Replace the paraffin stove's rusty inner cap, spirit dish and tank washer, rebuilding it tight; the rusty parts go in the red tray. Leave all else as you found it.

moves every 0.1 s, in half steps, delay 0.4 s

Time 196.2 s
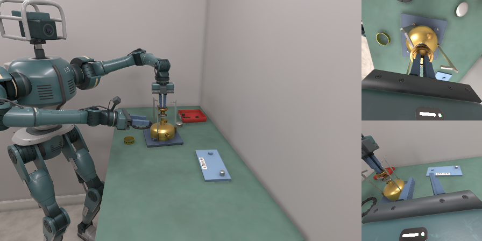C523 R465596482591519538538500408040e358570415 L478604540501600500599499516008e439549605

L501504498500622500500e502506499
L501504498500624500500
L498504499500624500500
L498504499500624500500e499502502
L498504499500624500500
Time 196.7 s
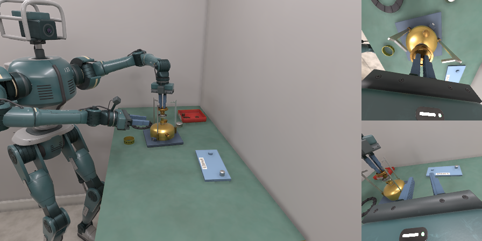C523 R465596482591519538538501408040e358570415 L478604540500600500596499472008e440550605

L498504499500624500500
L498504499500624500500
L498504499500624500500
L498504499500624500500e499502502
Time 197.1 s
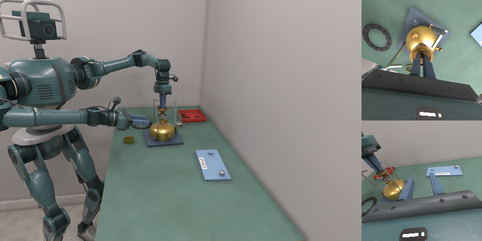C523 R465596482591519538538501408040e358570415 L478604540500600500539500408008e440551605

L498504499500624500500
L500504500502624501500
L499504502502624501500
L499504502500624500500
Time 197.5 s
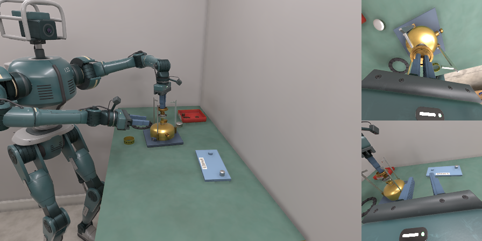C523 R465596482591519538538501408040e358570415 L478604540500600500453500412008e440552605

L499504502500622500500e499502502
L500504500500624500500
L500504500500624500500
L500504500500624500500
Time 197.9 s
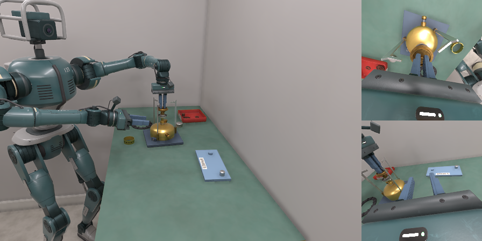C523 R465596482591519538538501408040e358570415 L478604540500600500402500482008e440553605

L500504500500624500500e499504504
L502504501500626500500
L502504501500624500500
L502504501500622500500
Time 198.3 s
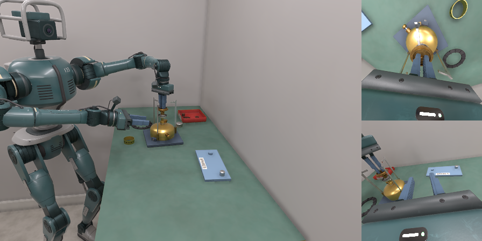C523 R465596482591519538538500408040e358570415 L477604540501600500424501565008e441554605

L502504501500624500500e499502502
L500504500500624500500
L501504498500616500500
L501504498500574500500
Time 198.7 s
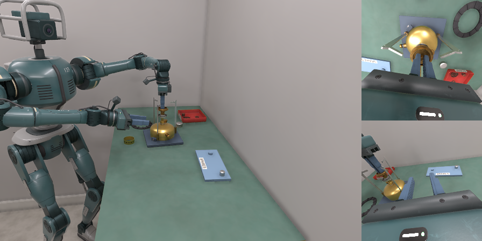C523 R465596482591519538538500408040e358570415 L477604540500600500503500600008e441555605

L501504498500530500500
hold
hold
L500500500
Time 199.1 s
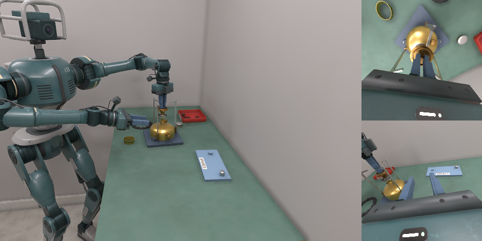C523 R465596482591519538538500408040e358570415 L477604540500600500576500565008e441556605

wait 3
L501502498500452500510
L501502498500402500506
L501502498500380500500
L500500500500380500500e497492503
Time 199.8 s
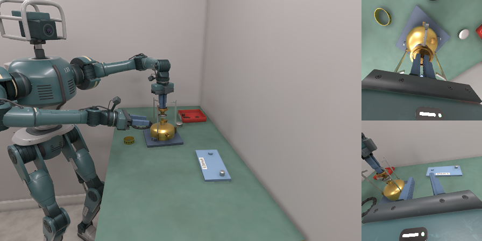C523 R465596482591519538538501408040e358570415 L477604540500600500579500561008e441556605

L500498500500378500500
L500498500500378500500
L500500500500378500500
L500500500500378500500
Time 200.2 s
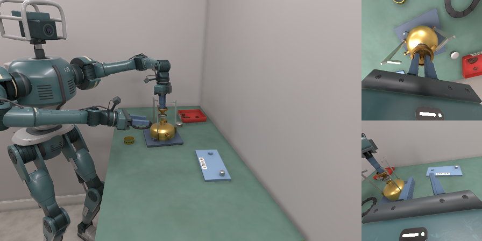C523 R465596482591519538538501408040e358570415 L478604540500600500524500597014e441557605

L500498500500376500500e498492501
L500500500500378500500
L500500500500380500500
L499500502500378500500
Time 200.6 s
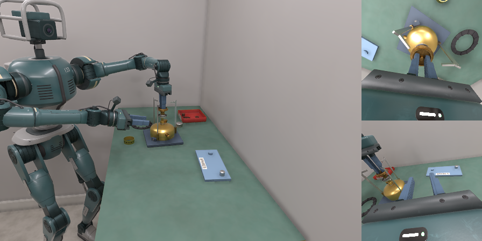C523 R465596482591519538538501408040e358570415 L478604540501600500440500580014e441555605

L499500502500376500500e498492501
L500500500500378500500
L501500498500378500500
L500500500500376500500
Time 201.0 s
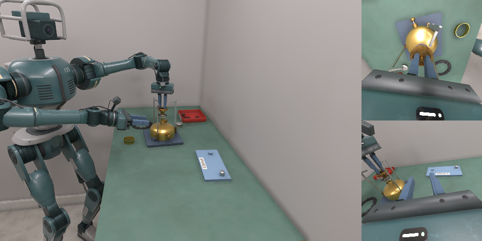C523 R465596482591519538538501408040e358570415 L478604540500600500400500504014e441554605

L500500500500378500500e498490499
L500500500500380500500
L500500500500378500500
L500500500500378500500
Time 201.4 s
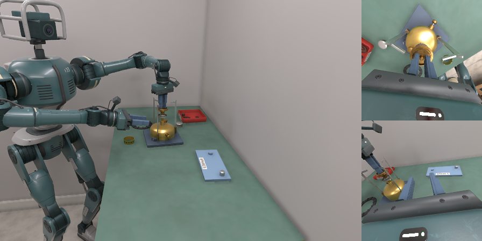C523 R465596482591519538538501408040e358570415 L478604540500600500434500425014e440553605

L500500500500378500500
L500500500500378500500e498490499
L500500500500378500500
L500500500500396500486
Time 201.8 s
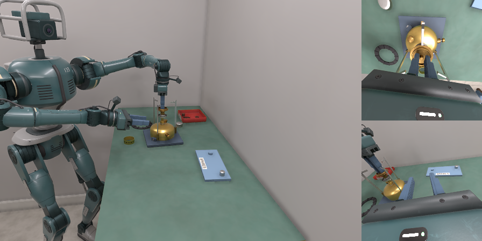C523 R465596482591519538538500408040e358570415 L478604540500600500517500401014e440552605

L500500500500476500500
L500500500500568500500
L500500500500614500500e500502500
L500500500500620500500
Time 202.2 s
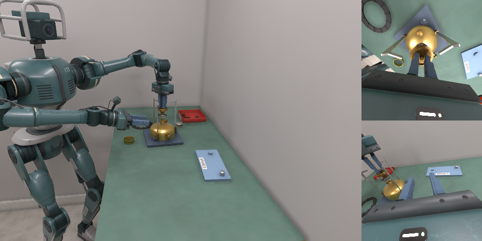C523 R465596482591519538538500408040e358570415 L478604540501600500587499450014e440551605

L500500500500622500500
L500500500500624500500
L500500500500622500500
L500500500500622500500e500500500
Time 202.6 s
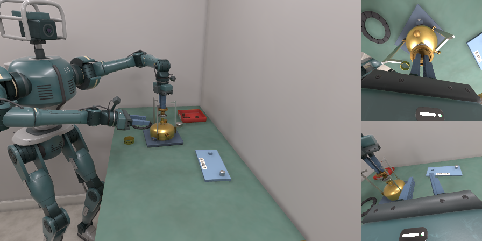C523 R465596482591519538538501408040e358570415 L478604540500600500556500417008e440551605

L500500500500622500500
L500500500500622500500
L500500500500624500500
L500500500500622500500
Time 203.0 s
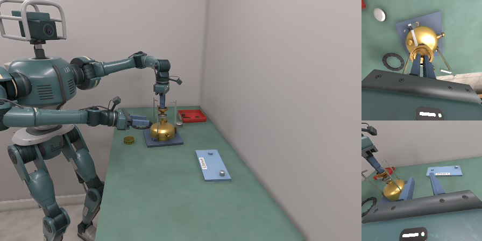C523 R465596482591519538538501408040e358570415 L477604540500600500470500405008e440553605

L501500498500622500500e500500500
L501500498500622500500
L501500498500622500500
L500500500500622500500
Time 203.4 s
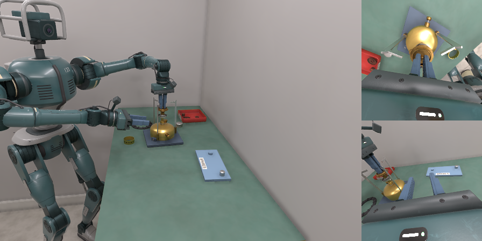C523 R465596482591519538538500408040e358570415 L478604540500600500407500464008e441554605

L500500500500624500500e500500500
L500500500500622500500
L500500500500622500500
L498500499500622500500
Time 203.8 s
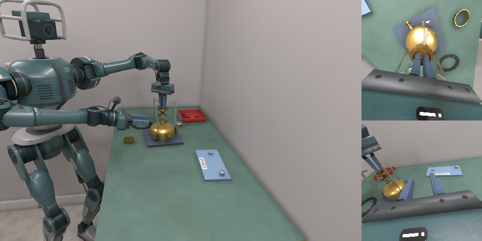C523 R465596482591519538538500408040e358570415 L478604540500600500413500549008e441555605

L498500499500622500500
L498500499500624500500e500500500
L500500500500622500500
L500500500500614500500
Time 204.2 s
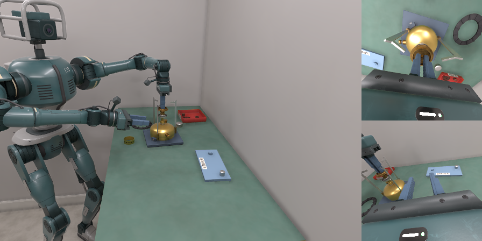C523 R465596482591519538538501408040e358570415 L478604540501600500484500599008e441556605

L500500500500572500500
L500500500500528500500
hold
hold
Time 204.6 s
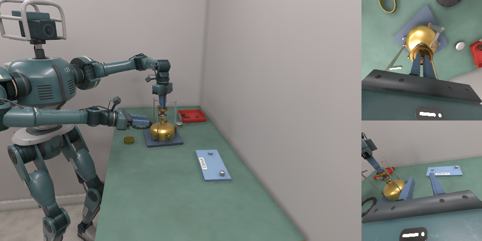C523 R465596482591519538538501408040e358570415 L478604540501600500567500575008e441556605

L500500500500450500510
L500500500500400500506e497492503
L500500500500378500500
L500500500500378500500
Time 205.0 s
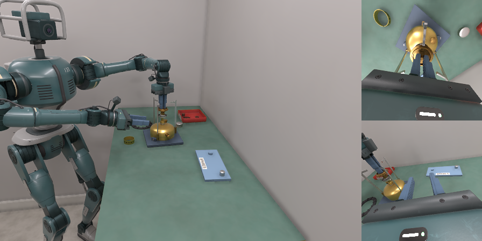C523 R465596482591519538538501408040e358570415 L478604540501600500581500558008e441557605

L500500500500378500500
L500500500500378500500e497494503
L500500500498378499500
L500500500498378499500
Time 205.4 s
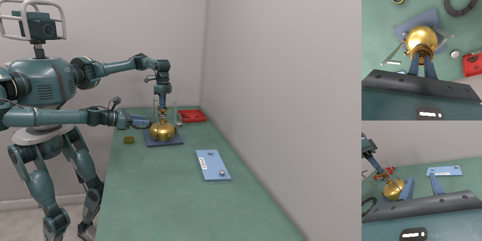C523 R465596482591519538538500408040e358570415 L478604540501600500527500596014e441556605

L500500500500376500500
L500500500500378500500e498488499
L500500500500378500500
L500498500500376500500
